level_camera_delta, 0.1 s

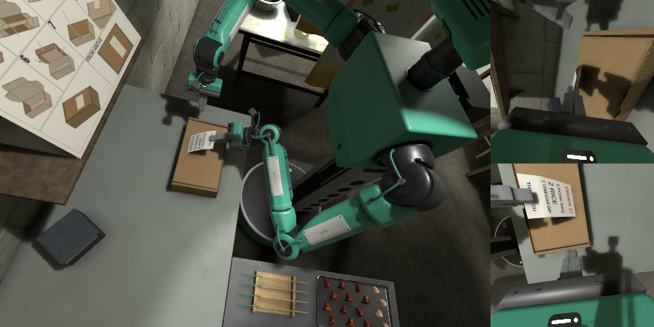R 0 716 552, -3 97 -25, -99 0 11, 0. L 50 722 425, -87 49 9, 49 87 -6, 0. Base. Camera 876, 20 88 42, 97 -23 0

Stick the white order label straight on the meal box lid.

R495511460500500500500 L508515498501500504501 B500500500
